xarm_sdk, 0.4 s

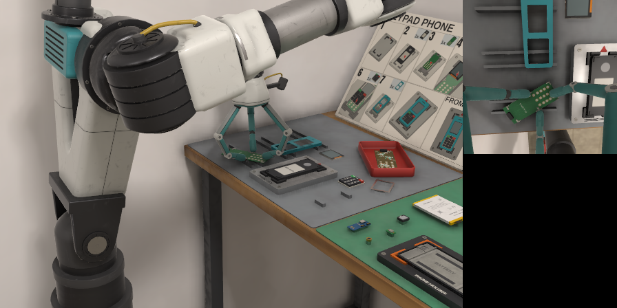R 418 131 -12, 4 -4 -100, -48 -87 2, 42, tips 0 -27 167, 24 13 168, -24 14 168. Camera -221 -925 537, 44 81 -39, 87 -49 -1
arm.set_servo_cartesian([418.1, 131.3, -11.5, 179.1, -3.1, -28.9])
arm.set_gripper_position(203)
arm.move_thumb(0.0, -26.8, 167.3)
arm.move_index(23.8, 13.5, 167.6)
arm.move_middle(-24.0, 13.7, 167.9)

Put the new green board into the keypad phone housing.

arm.set_servo_cartesian([417.3, 131.9, -12.3, 179.1, -3.1, -28.9])
arm.set_gripper_position(168)
arm.move_thumb(0.0, -23.9, 166.7)
arm.move_index(19.3, 11.1, 166.0)
arm.move_middle(-19.0, 10.7, 166.2)
